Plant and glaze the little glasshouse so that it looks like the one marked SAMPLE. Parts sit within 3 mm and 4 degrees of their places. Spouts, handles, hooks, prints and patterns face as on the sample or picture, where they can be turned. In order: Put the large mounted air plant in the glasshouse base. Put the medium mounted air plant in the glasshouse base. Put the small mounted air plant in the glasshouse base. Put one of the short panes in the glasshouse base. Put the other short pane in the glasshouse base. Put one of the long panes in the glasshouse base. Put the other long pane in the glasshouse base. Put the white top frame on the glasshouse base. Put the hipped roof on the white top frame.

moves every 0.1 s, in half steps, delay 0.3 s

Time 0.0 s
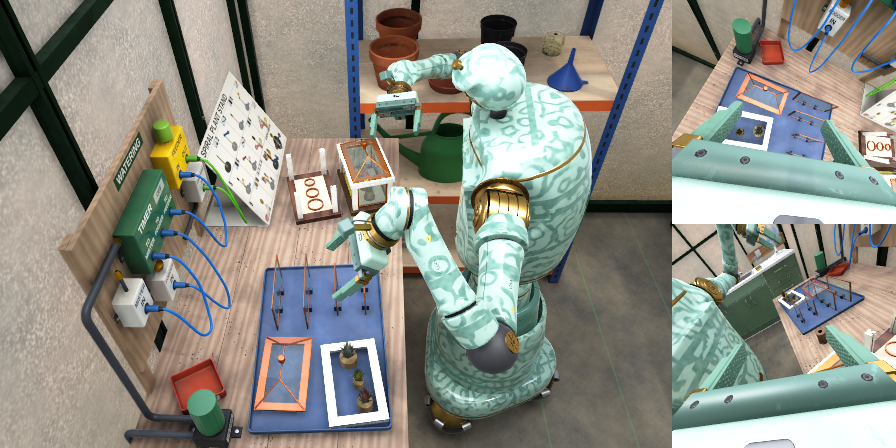C546 R530724554484529406405522523110e590730652 L490711423437578500488490599110e561715381

hold
R502492499 L502492499
R504478499e501492496 L504476499e508474498
R504462499501500502500e501482491 L504458499501500502500e514452498
R504454501e503474489 L504452501e516442497
R502460499e501474489 L503462501e514448498
R496474501499500498500e499482492 L496476501e510462499
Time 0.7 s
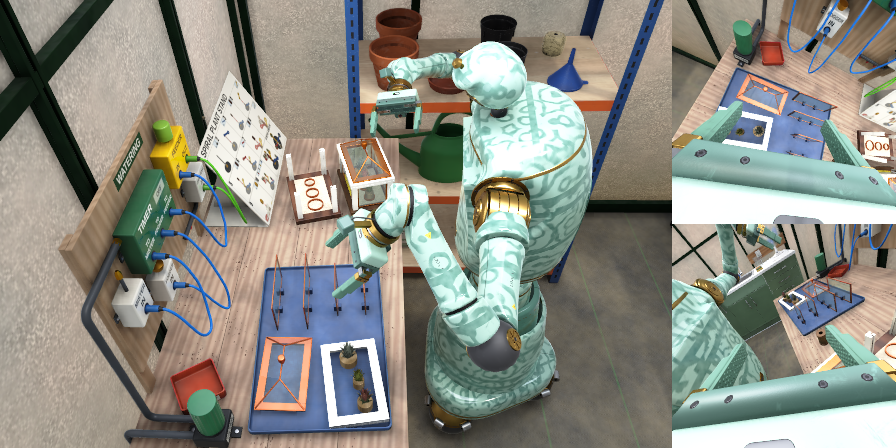C546 R530720554483529406405522523110e589729652 L490708423437578501488490599110e561713381

R496492499e498496494 L496494499499500498500e502484499
R498500501e497504497
hold
hold
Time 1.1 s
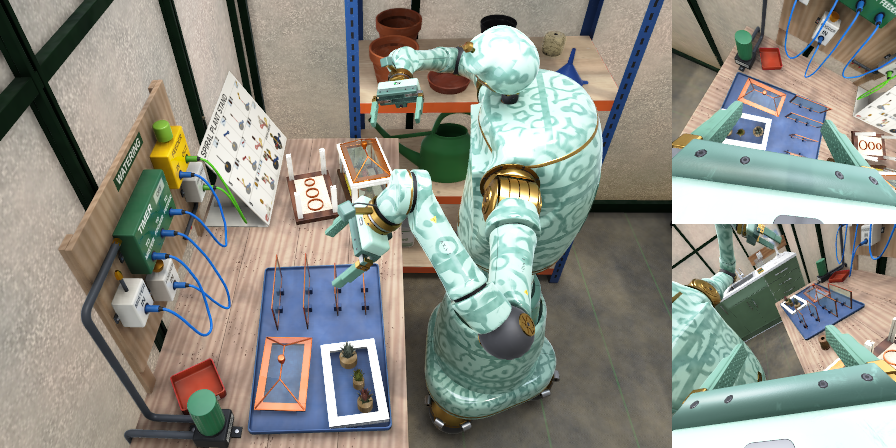C546 R530713554484529406405522523110e590724650 L490701423437577500488490599110e565702381

R502498499
B500501502
B501504511
B503509525
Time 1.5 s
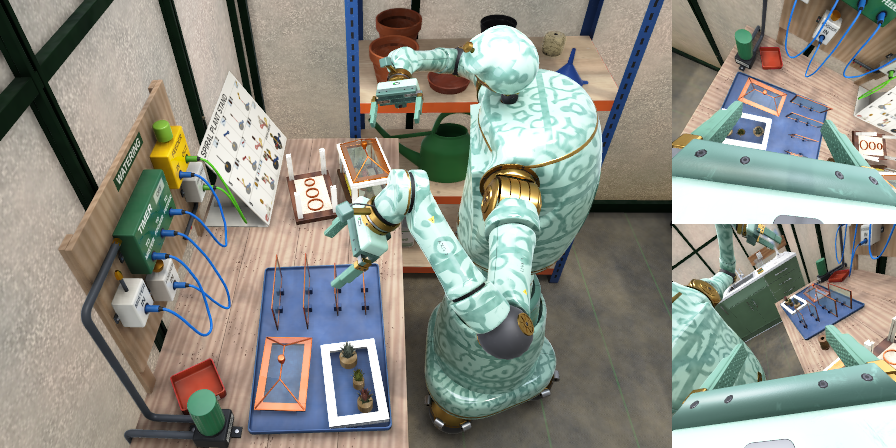C546 R530714554484529406405522523110e590725649 L490701423437578500488490599110e564702381

B505514541
B506519554
B507522564
B508525570
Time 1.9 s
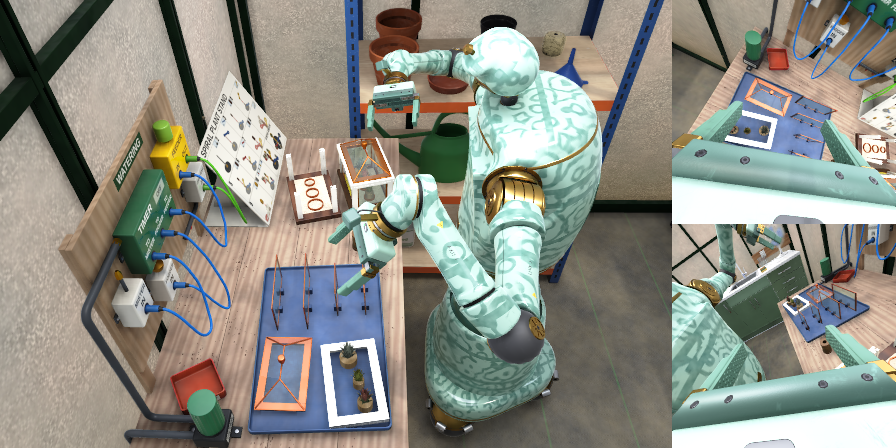C546 R527714548488529405404522519110e584725647 L493701415437578497483490598110e568702378

B508526574
B508527575
B508525571
B507523565
